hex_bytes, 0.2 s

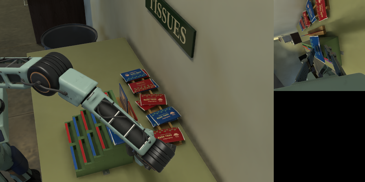R -23 808 776, -26 58 77, 18 82 -55, 42. Base. Camera 971, 0 61 79, 100 1 0

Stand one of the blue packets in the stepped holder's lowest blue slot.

7EF7E683A81E81D807B18800800800
